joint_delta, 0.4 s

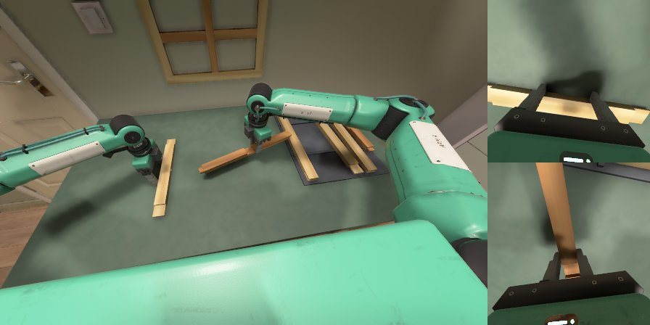R joints 82 35 -86 105 -97 90 -41, 560 -124 863, 0 0 -100, -94 -34 0, 31. L joints 78 55 -90 111 80 -84 147, 532 269 817, 0 0 -100, 100 0 0, 90. Torso joints 562. Base. Head -9 53. Camera 129 -11 1345, 60 -9 -80, -15 -99 0

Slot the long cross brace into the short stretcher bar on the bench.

R476410495496472499753470 L500500500501500500501500 B500500500
